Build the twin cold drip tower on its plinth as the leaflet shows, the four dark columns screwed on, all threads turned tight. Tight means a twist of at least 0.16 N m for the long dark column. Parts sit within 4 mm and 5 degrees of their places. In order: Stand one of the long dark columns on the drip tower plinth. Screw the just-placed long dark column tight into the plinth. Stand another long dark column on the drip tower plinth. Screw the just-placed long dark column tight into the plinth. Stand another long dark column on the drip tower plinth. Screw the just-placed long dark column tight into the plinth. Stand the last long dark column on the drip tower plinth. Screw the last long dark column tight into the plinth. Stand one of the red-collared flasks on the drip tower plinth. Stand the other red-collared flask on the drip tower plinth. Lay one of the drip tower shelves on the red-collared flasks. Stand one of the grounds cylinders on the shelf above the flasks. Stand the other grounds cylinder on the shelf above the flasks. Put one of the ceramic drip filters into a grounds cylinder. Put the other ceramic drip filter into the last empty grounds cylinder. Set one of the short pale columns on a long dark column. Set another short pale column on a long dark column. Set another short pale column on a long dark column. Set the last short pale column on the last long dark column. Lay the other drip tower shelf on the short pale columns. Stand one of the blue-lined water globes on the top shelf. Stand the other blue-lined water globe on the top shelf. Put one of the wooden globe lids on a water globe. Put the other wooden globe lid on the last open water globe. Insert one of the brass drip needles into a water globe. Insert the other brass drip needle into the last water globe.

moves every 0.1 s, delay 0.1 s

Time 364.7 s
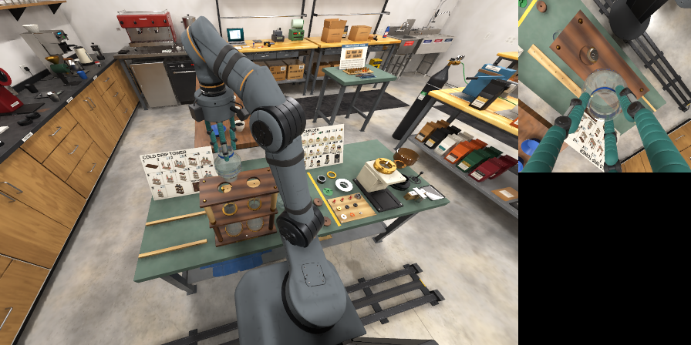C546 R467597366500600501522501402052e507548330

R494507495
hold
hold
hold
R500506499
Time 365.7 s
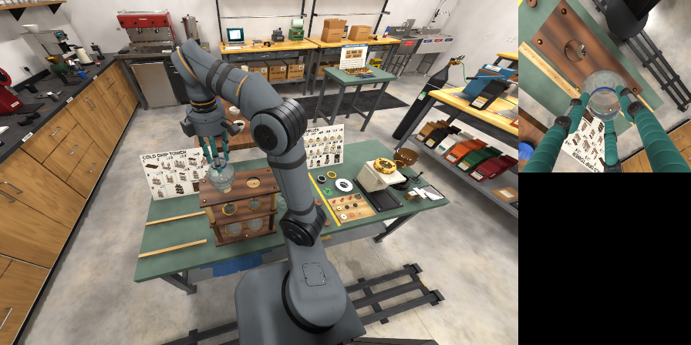C546 R464605363500600500522500402052e510548329

R500513499
R500515499
R500513500
R500509500500500501500
R500505500
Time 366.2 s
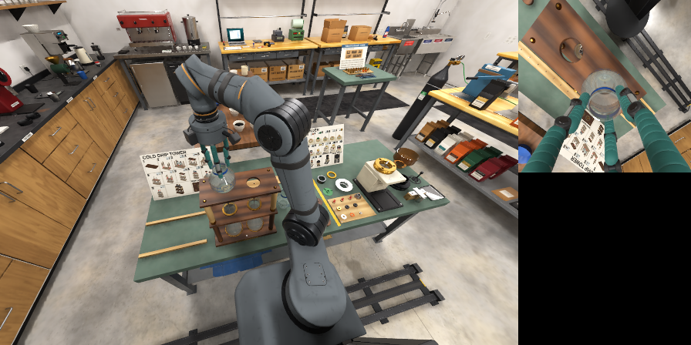C546 R464612363500600500522500402052e511548329

hold
hold
hold
R501501500
R502500500
hold
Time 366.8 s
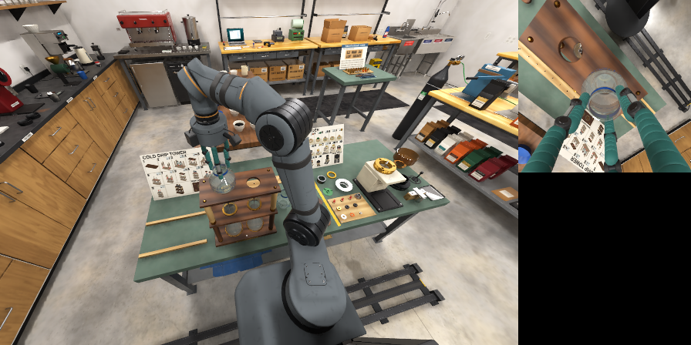C546 R464612363499600501521501402052e512548328

hold
hold
R500501500500500500529
hold
hold
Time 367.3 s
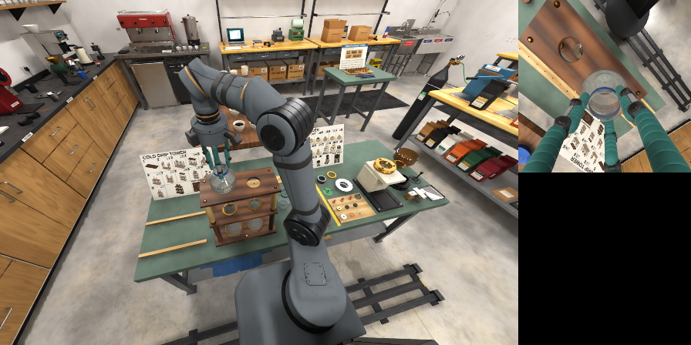C546 R464613363499600500521501402058e513548328

hold
hold
hold
R500494500
R500483500
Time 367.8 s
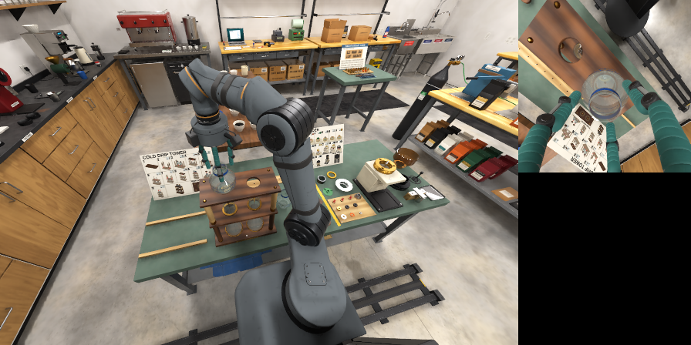C546 R464613363499600500522501402082e513548328

R504475502
R512474508500500499500
R523484515
R534502524
R541514529
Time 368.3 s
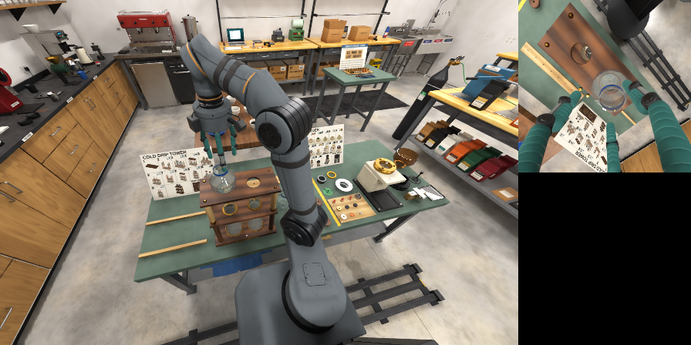C546 R472602368499600501522501402082e516547330

R542518529
R541519527
R540521525
R539524523
R540527522
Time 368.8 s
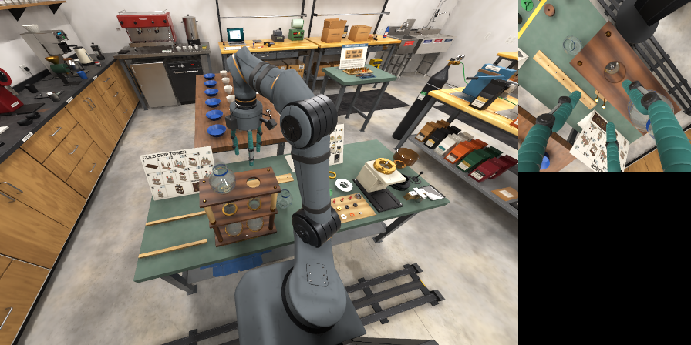C546 R494613383500600500522500402082e528548335

R539529520
R538530518
R537531517
R537533516
R536535515e519509512
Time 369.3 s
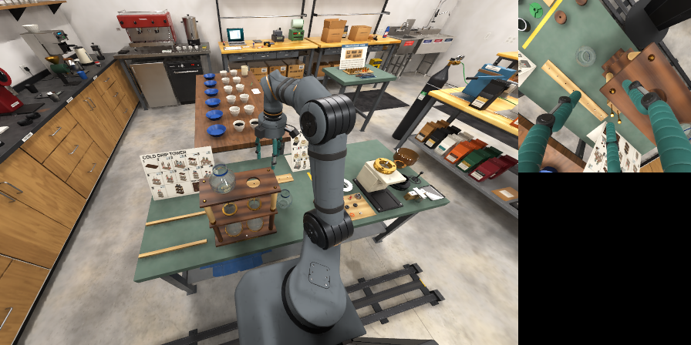C546 R515630393500600500522500402082e538550340

R533537515
R530540513
R526543512
R521546510
R517548508
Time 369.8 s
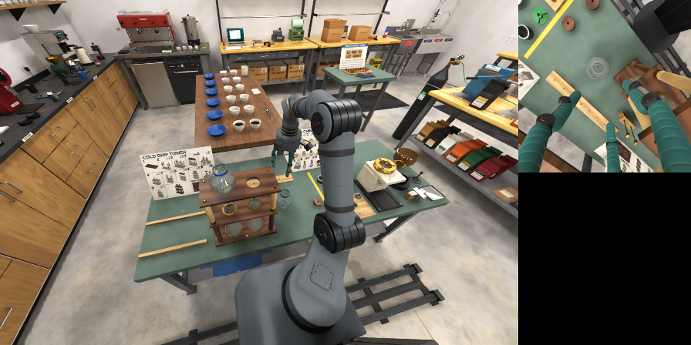C546 R530650400500600500522500402082e545555347

R512549506
R508550504
R504550503
R501548501
R500540500
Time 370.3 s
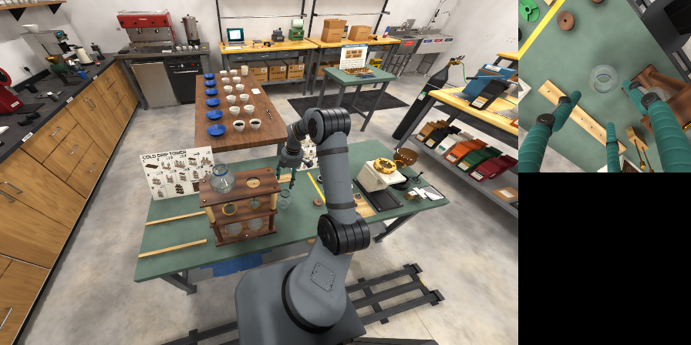C546 R537680403500600500521500402082e546569360

R499530500
R498519500
hold
hold
hold
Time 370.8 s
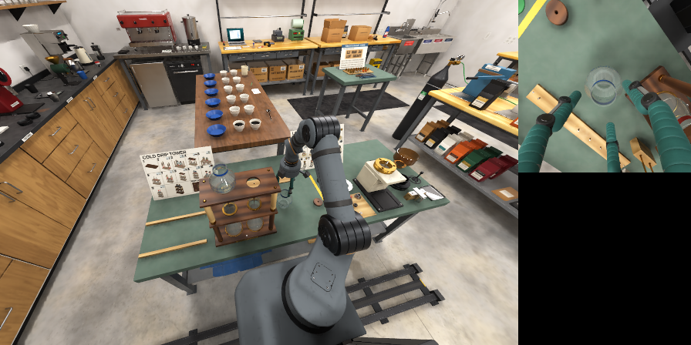C546 R537692403500600500521500402082e545574364

R500500500
R500504501
R500512501
R501519501
R500522501
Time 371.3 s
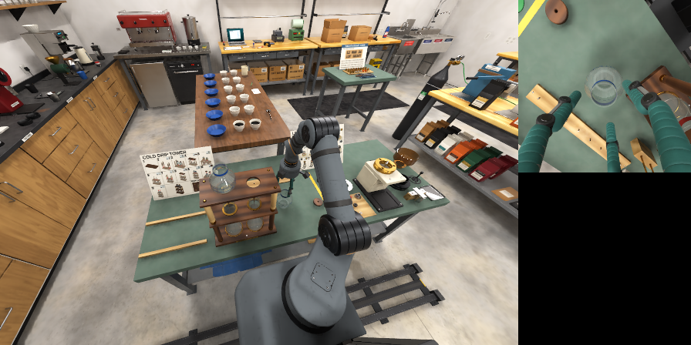C546 R537694404500600501521501402082e545576365

R500521501
R500517501500500500500e501516504
R500511500e501511502
hold
hold
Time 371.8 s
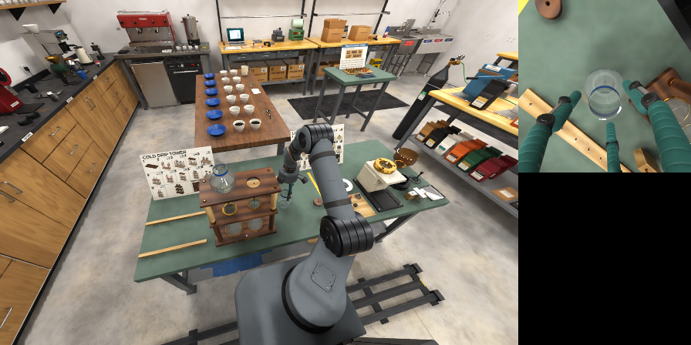C546 R537704404500600500521500402082e545583368

hold
R500500500500500500465
hold
hold
hold
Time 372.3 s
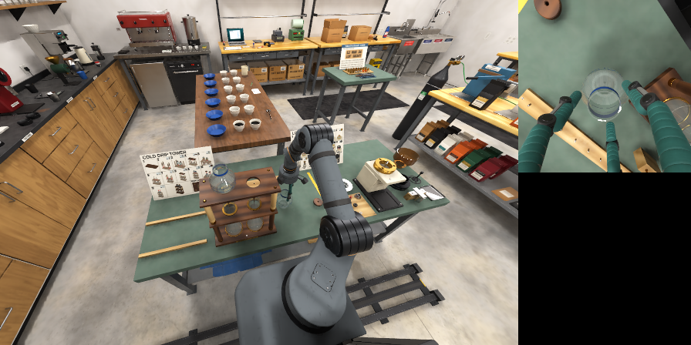C546 R537704404500600500521500402073e545583368

hold
hold
hold
hold
R500500500500500500493
R500500500500500500504
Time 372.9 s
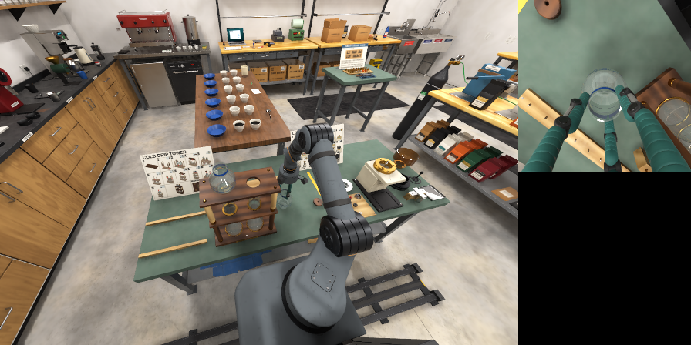C546 R537704404500600500521500402052e545583368

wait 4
R500489500
R500477500
R500464500
R500455500
R500449500
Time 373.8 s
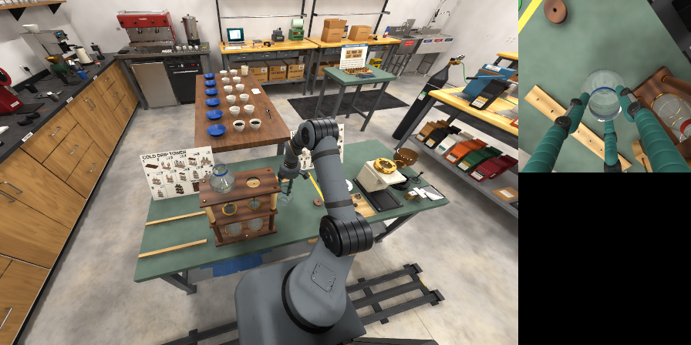C546 R537690404500600500521501402052e546573363

R500448500
R500446500
R500446500
R500446500
R500446500
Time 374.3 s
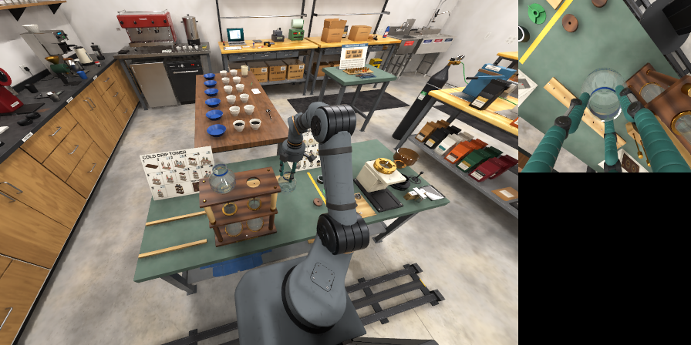C546 R537660404500600500521500402052e547559352

R500446500
R500446501
R500446501
R500446500
R498446498
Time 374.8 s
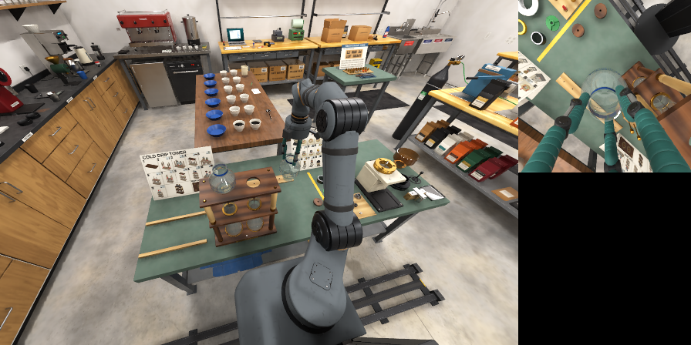C546 R537630403499600500521500402052e547553345

R494448494
R487451487
R480456480
R473463473
R468469469
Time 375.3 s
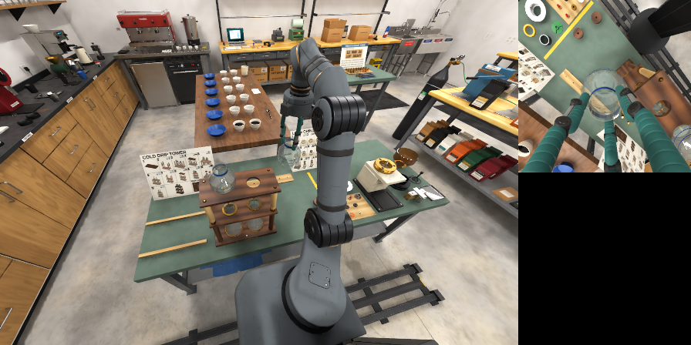C546 R529605395499600501521501402052e541549339

R463476467
R460482468500500500500
R457489469
R454493470
R455497473
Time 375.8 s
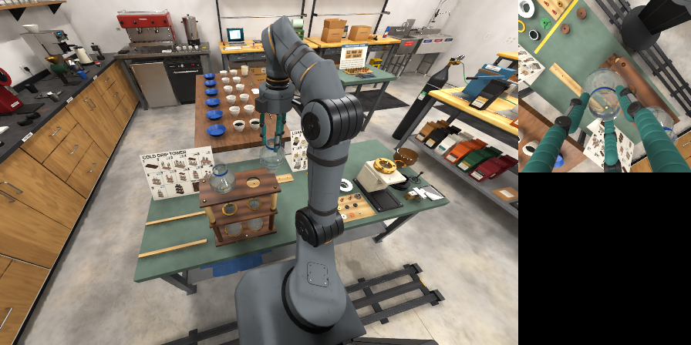C546 R507596378500600502521502402052e532545328

R459500476e488499493
R472506483
R485511490
R494508496
hold
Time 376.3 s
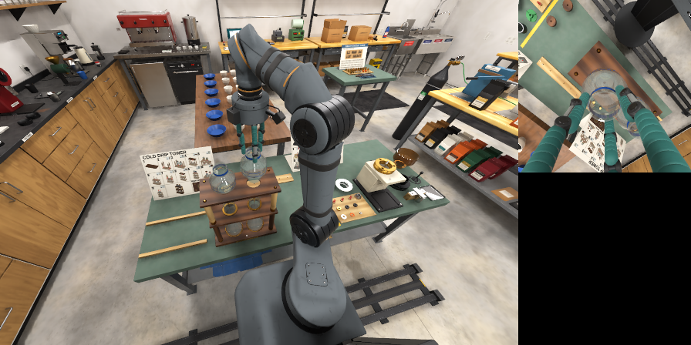C546 R493600369500600501521501402052e528545325

R500500500
hold
R500500500
R500506501
R499511502499500501500
R499511502
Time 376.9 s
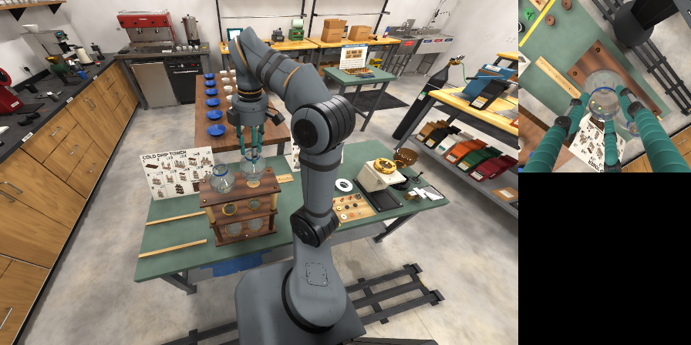C546 R493601370500600501521501402052e529545325

R500509501
R500509499
R500509499
R500512500
R500515500
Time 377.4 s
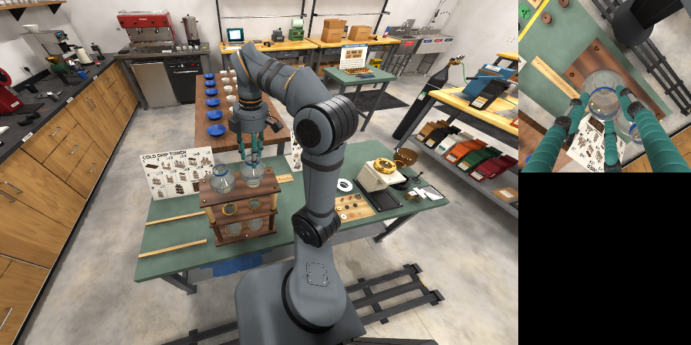C546 R493608370499600500521500402052e530545325

R500513499
R500509499
R500504500
hold
hold
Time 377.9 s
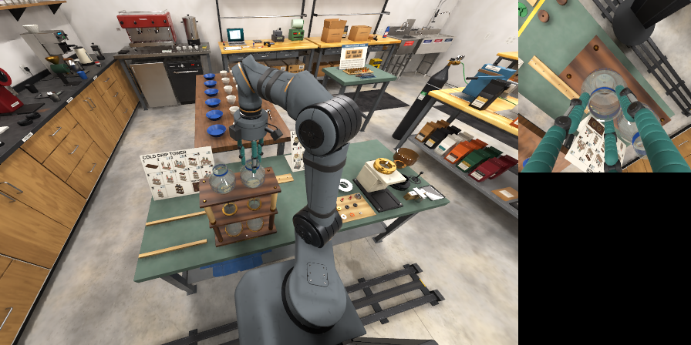C546 R493613370499600500521500402052e531545325

R501502500500500500531
hold
hold
hold
hold
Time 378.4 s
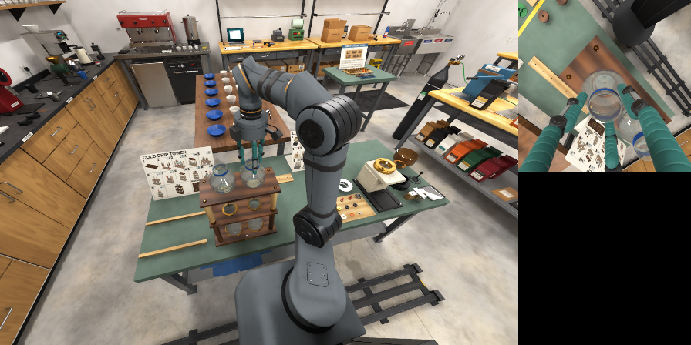C546 R493613370499600500521500402069e531544324

hold
hold
hold
R500498500
R500488500
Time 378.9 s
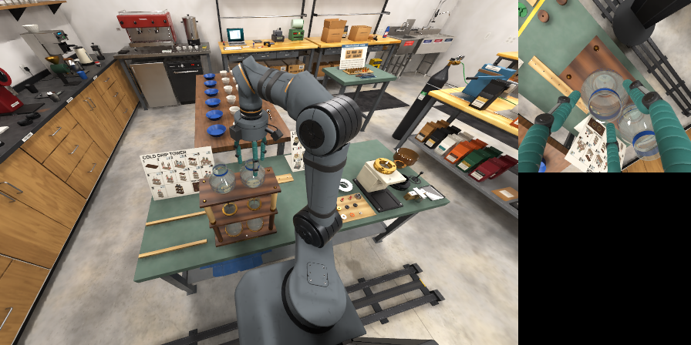C546 R493613370499600500521500402084e531544324

R500476500
R504467504
R510467509
R521490517
R531518525
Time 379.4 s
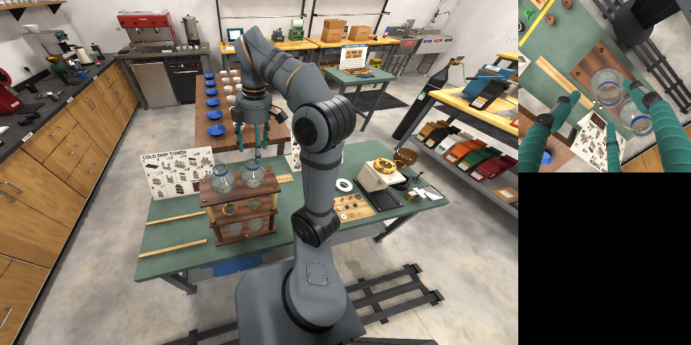C546 R498600374498600500521501402084e531545327

R536531529500500499500
R536532530
R534531528
R534531527
R536532525
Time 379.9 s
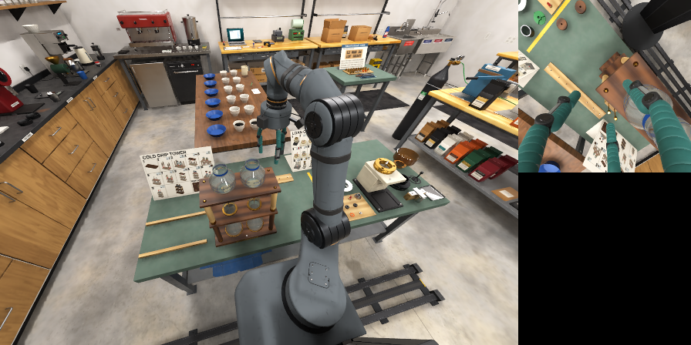C546 R517617389499600500521500402084e538547335

R538533524
R538534521
R539534518
R539535515
R540535512
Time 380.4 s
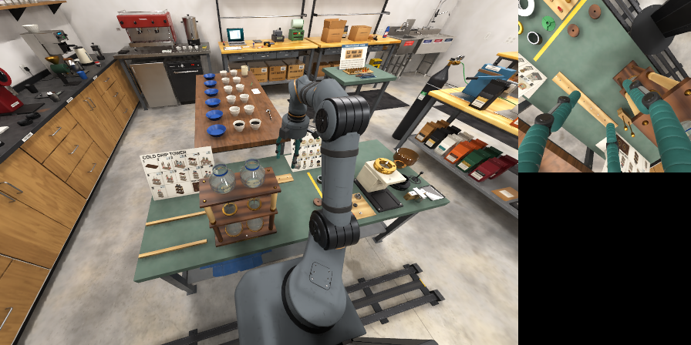C546 R537636400499600499521500402084e547552343

R541536509
R541536507
R541536505
R541535504
R540535503
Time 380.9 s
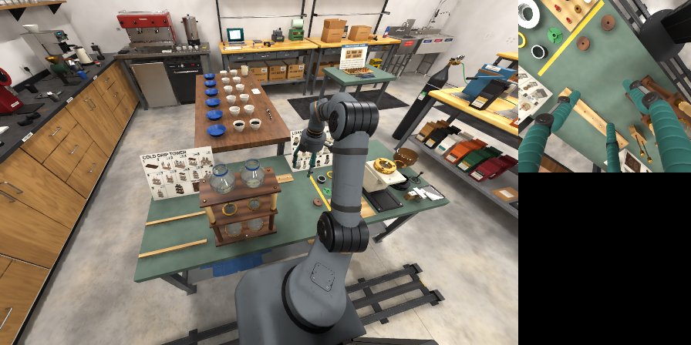C546 R557654404499600500521500402084e556557349

R540537503
R539539503
R536540503
R533542503
R530545503e522529514
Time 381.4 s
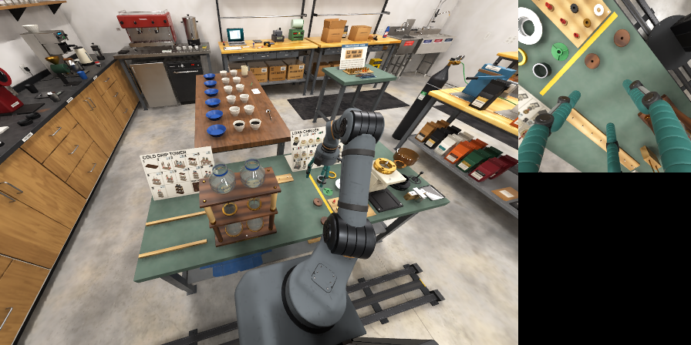C546 R580678405499600500521500402084e571570358

R525548503e520533514
R521549502e517534514
R517551502501499499500e513535515
R513552502e511537512
R508550502501500499500
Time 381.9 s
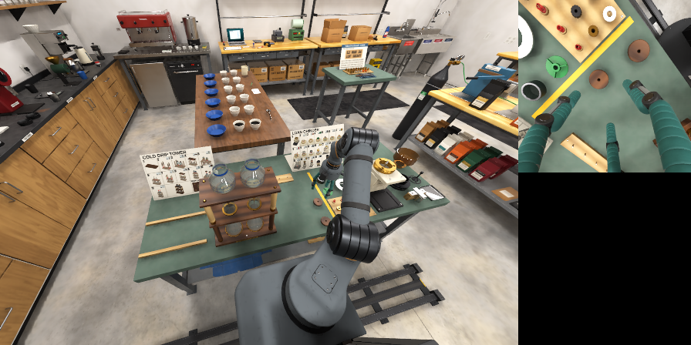C546 R591706406499600499522500402084e581590366

R505546501
R502537501
R500526501
R500513501
hold
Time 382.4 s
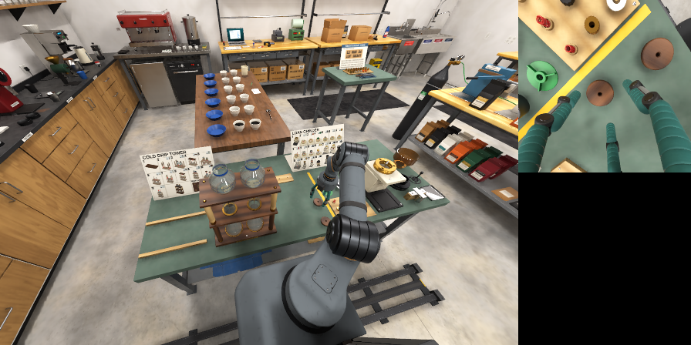C546 R593723406500600500522500402084e582604370

hold
hold
R501507503
R502513505
R502519505
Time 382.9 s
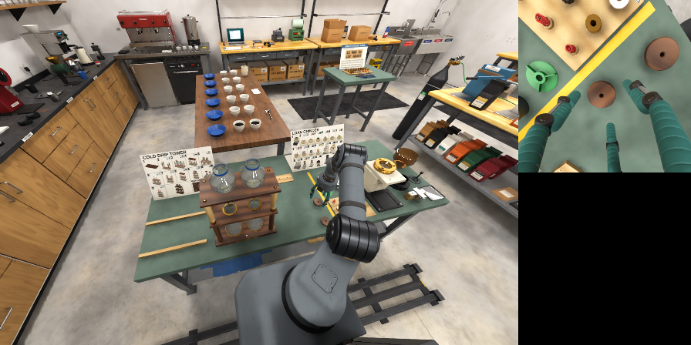C546 R593726408500600500522500402084e582607371

R502521504
R501518501
R500512500
R500507500
hold
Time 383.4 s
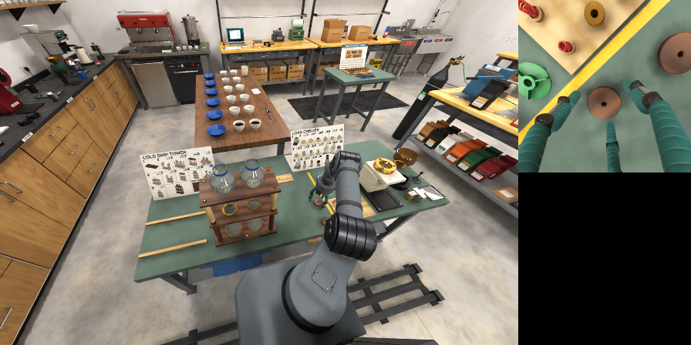C546 R593734408500600500522500402084e582615372

hold
hold
R500500500500500500463
hold
hold
hold
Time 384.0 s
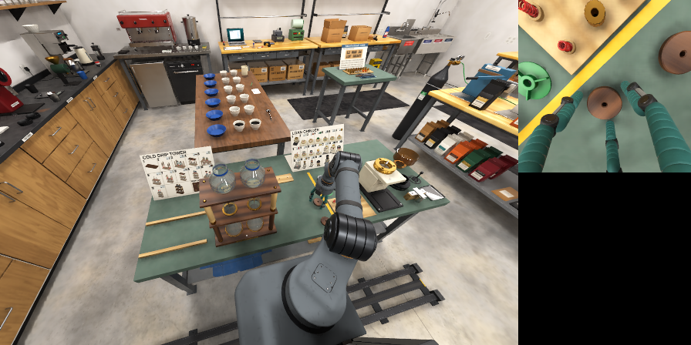C546 R593735409500600500522500402067e582615372

hold
hold
hold
hold
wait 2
R500489500
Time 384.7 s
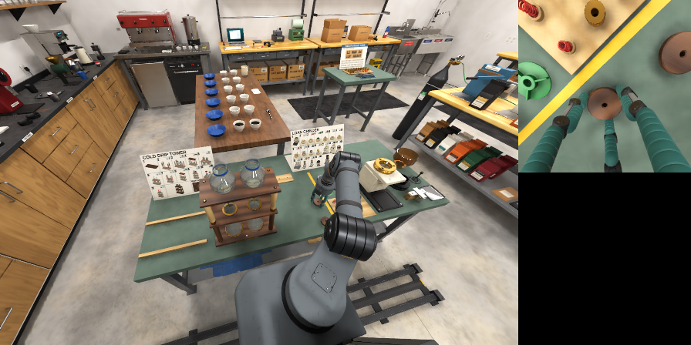C546 R593735409500600500522500402056e582615372

R500476500
R500462500
R500453499
R499447499
R498446498
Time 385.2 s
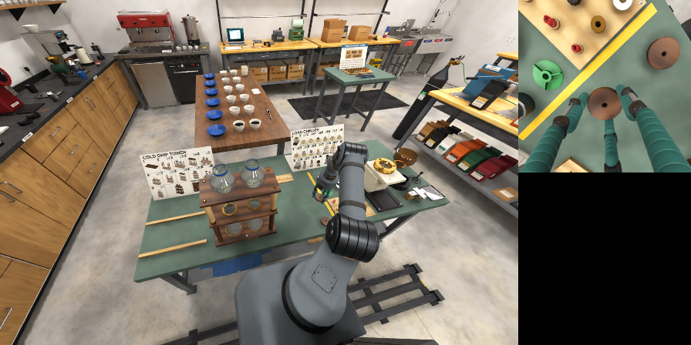C546 R593719409500600501522501402056e582601370

R494445497
R490446495
R485447491
R480449488
R474452486
